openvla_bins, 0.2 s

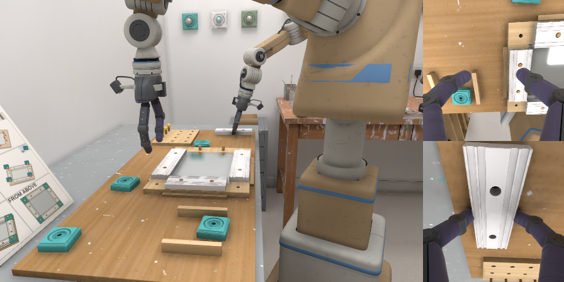R 96 -49 1261, -26 91 32, -11 30 -95, 46, tips 0 -31 146, 0 31 146. L -131 1 679, 3 95 30, 15 -30 94, 57, tips 0 37 146, 0 -36 146. Base. Camera 374, -3 -95 -30

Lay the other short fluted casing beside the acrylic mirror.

128 122 126 128 128 128 63 128 128 128 128 128 128 128 128 128 128 128 128 116 128 128 128 128 128 128 128 128 128
